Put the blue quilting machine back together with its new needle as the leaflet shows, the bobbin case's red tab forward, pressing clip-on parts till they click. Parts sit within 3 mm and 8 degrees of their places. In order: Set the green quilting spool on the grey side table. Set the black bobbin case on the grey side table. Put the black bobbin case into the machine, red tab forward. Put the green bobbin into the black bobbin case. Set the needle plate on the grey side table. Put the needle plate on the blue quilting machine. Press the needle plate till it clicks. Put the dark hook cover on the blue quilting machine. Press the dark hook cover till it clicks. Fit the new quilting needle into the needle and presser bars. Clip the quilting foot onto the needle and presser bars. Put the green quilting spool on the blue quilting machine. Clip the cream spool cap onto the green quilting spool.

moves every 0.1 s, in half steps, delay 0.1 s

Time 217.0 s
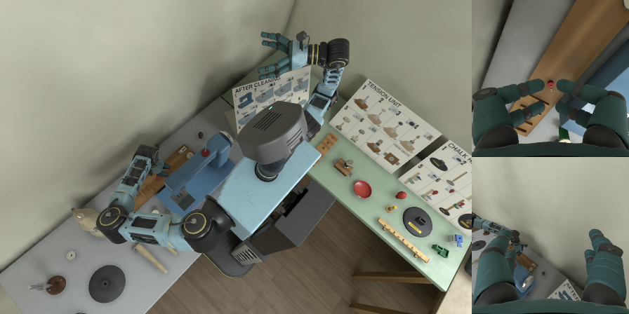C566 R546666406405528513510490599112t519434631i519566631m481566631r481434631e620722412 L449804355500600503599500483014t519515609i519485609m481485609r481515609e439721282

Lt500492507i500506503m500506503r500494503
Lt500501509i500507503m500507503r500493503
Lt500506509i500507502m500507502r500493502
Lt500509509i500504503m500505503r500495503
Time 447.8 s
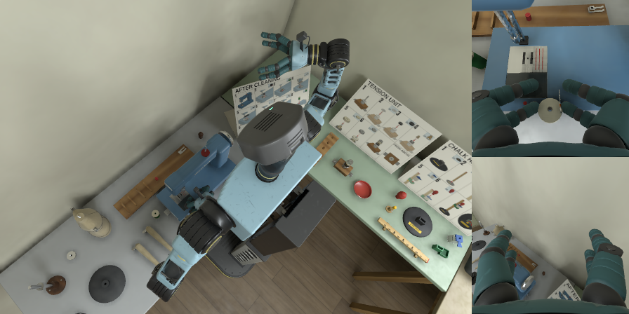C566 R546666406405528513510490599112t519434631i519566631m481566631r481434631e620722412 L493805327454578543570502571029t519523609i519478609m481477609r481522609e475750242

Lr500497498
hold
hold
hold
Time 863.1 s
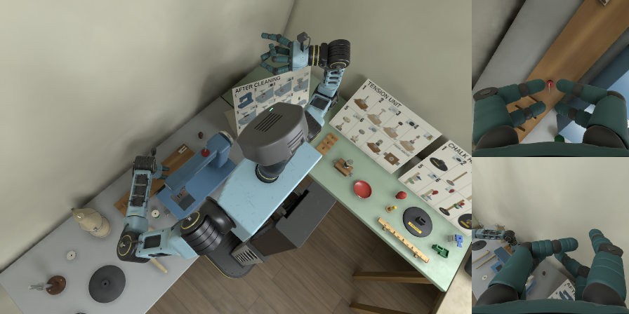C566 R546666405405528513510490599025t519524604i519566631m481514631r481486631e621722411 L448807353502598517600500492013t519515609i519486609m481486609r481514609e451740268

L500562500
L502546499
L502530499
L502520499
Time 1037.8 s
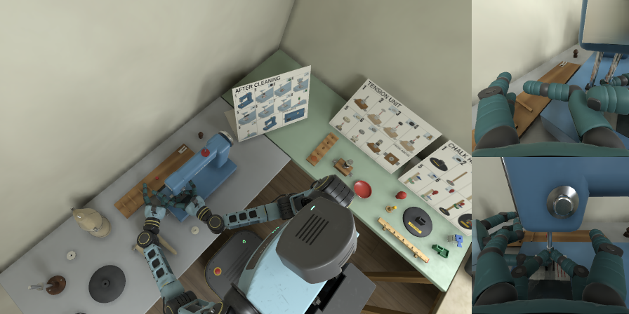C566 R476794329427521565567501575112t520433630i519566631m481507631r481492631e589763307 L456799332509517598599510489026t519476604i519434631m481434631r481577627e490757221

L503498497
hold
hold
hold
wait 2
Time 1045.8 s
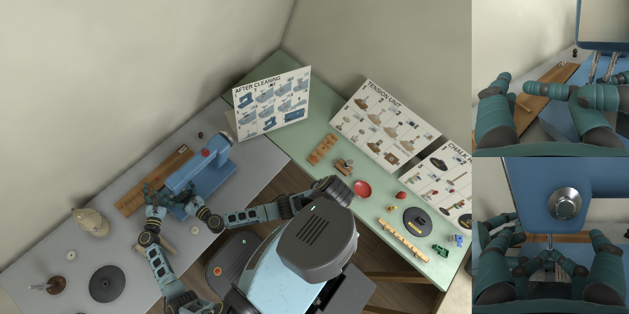C566 R476794329427521565566500575112t519436631i519566631m481507631r481492631e589763307 L457799332509517598599512489026t519476604i519434631m481434631r481578627e491757221

L500500496
L500500494
L498500494
L498500494
hold
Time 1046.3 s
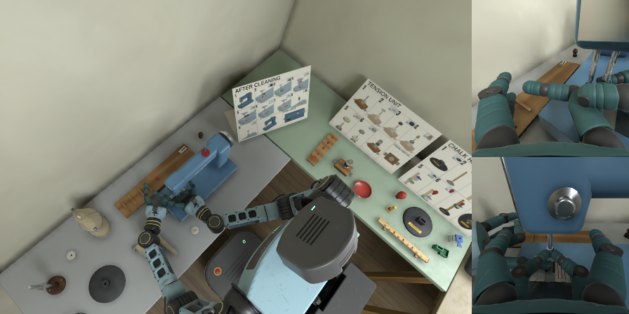C566 R476794329427521565566500575112t519435631i519566631m481507631r481492631e589763307 L457799332509517598599511489026t519476604i519434631m481434631r481578627e491757221

L501500502
L504500505
L506500509
L507500508
hold
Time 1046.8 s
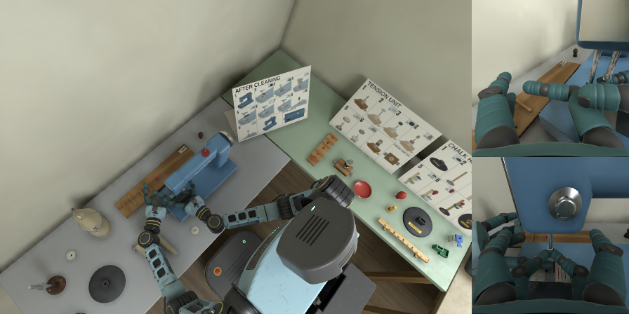C566 R476794329427521565566500575112t519435631i519566631m481507631r481492631e589763307 L456799332509517598599512489026t519476604i519434631m481434631r481578626e491757221

hold
hold
hold
L503500501
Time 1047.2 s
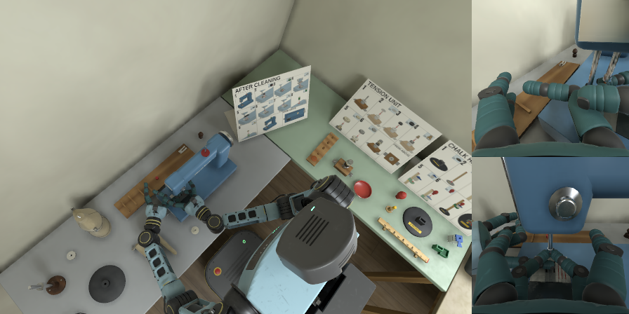C566 R476794329427521565566500575112t519436631i519566631m481507631r481492631e589763307 L457799332510517598599512488026t519476604i519434631m481434631r481578627e491757221

L502500499
hold
hold
hold
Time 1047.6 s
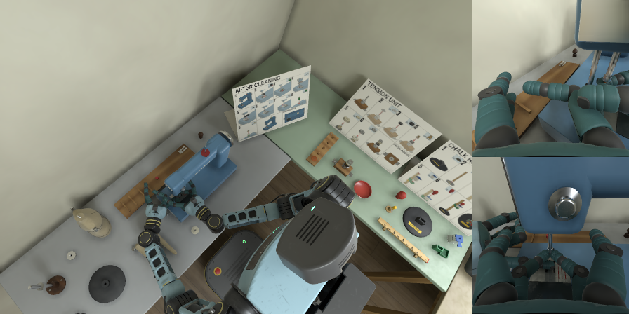C566 R476794329427521565566500575112t519436631i519566631m481507631r481492631e589763307 L457799332510517598599512488026t519476604i519434631m481434631r481578627e491757221

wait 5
R503498501
hold
hold
R502498499
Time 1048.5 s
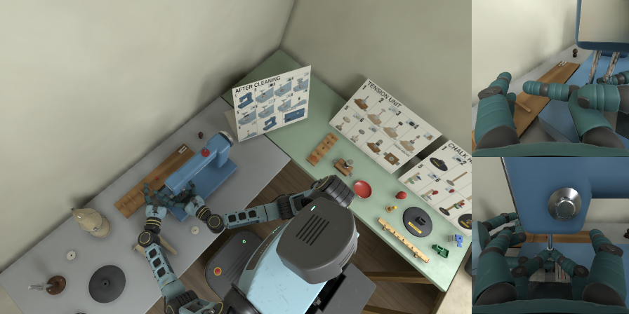C566 R476794330427521565566500575112t519435631i519566631m481507631r481492631e589763308 L457799332509517598599512489026t519476604i519434631m481434631r481578627e491757221

hold
hold
hold
hold
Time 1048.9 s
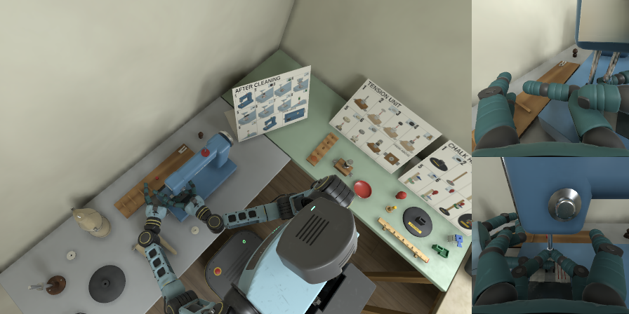C566 R476794329427521565566500575112t519435631i519566631m481507631r481492631e589763307 L457799332509517598599512489026t519476604i519434631m481434631r481578627e491757221

hold
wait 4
R504500498
hold
hold
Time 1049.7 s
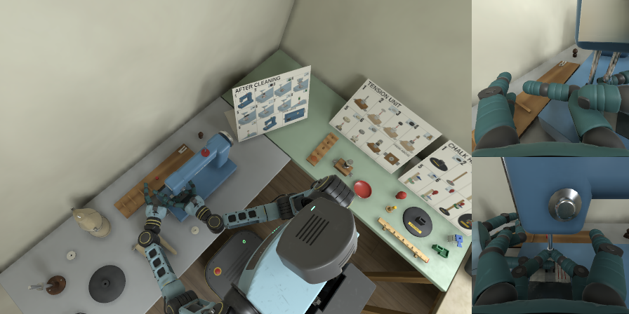C566 R476794329427521565566500575112t519435631i519566631m481507631r481492631e589763307 L457799332509517598599511489026t519476604i519434631m481434631r481578627e491757221

hold
hold
hold
hold
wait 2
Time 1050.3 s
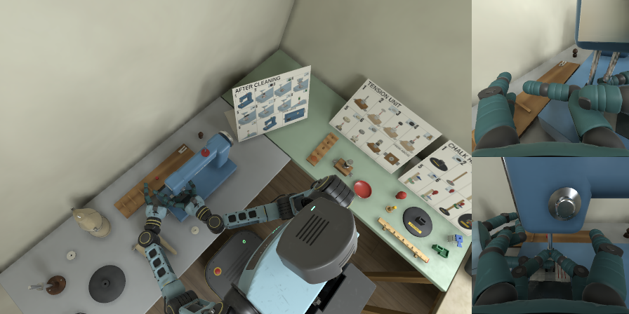C566 R476794329427521565567500575112t519435631i519566631m481507631r481492631e589763307 L457799332509517598599512489026t519476604i519434631m481434631r481578627e491757221

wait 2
L504500498
L504498498
L504498498500500500500
L502496499499500498500r500501500
L502496499498500496500
Lr500501500
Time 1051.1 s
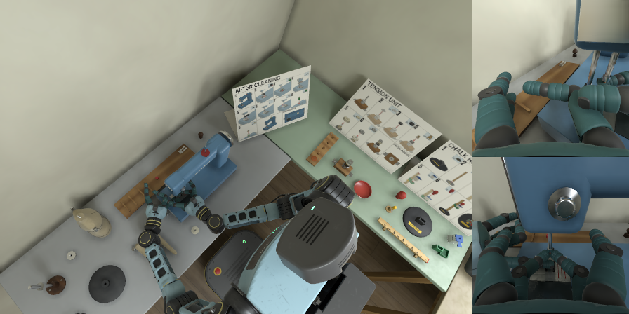C566 R476794329427521565566500575112t519435631i519566631m481507631r481492631e589763307 L457799332509517598599511489026t519476604i519434631m481434631r481577627e491757221

L503494501499500498500
hold
hold
hold
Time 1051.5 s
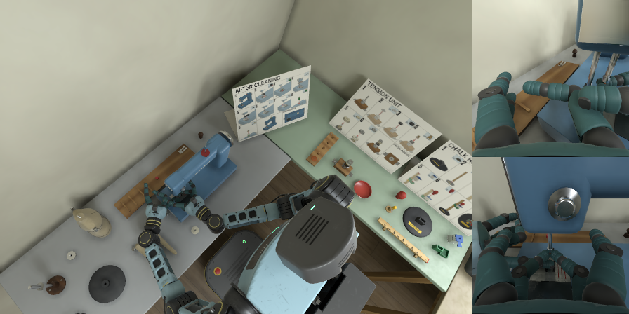C566 R476794329427521565566500575112t519435631i519566631m481507631r481492631e589763307 L457799332510517598599509489026t519476604i519434631m481434631r481577627e491757221

hold
hold
hold
hold
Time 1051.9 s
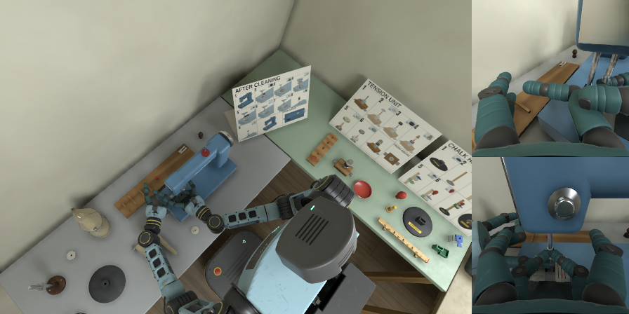C566 R476794329427521565567500575112t520435631i519566631m481507631r481492630e589763307 L457799332509517598599510489026t519476604i519434631m481434631r481577627e491757221

hold
hold
L502498499
hold
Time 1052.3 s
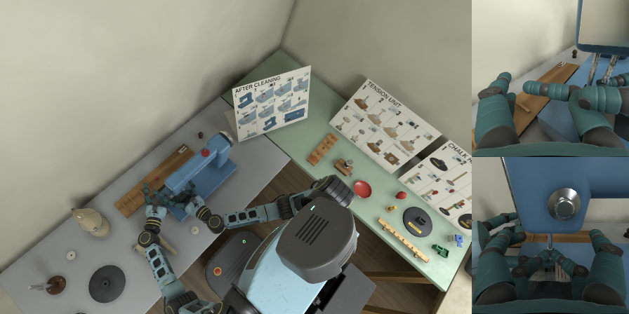C566 R476794329427521565567500575112t520435631i519566631m481507631r481492630e589763307 L457799332510517598599510489026t519476604i519434631m481434631r481577627e491757221

hold
hold
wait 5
L500498500498500501500
L500500500499500503500
